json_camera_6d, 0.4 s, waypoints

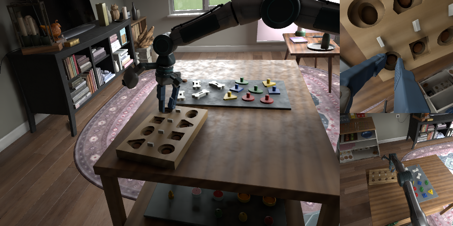R -26 -19 1057, -5 91 42, -89 15 -42, 25. Base. Camera 529, -8 -88 -47
{"arm": {"position": [-0.026, -0.019, 1.057], "rotation": [0.449, 0.397, -0.801, -0.893, 0.152, -0.425], "gripper": 0.025}, "base": [0.000, 0.000, 0.000]}

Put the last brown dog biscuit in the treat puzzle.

{"arm": {"position": [-0.028, -0.040, 1.049], "rotation": [0.449, 0.396, -0.801, -0.893, 0.152, -0.424], "gripper": 0.031}, "base": [0.000, 0.000, 0.000]}
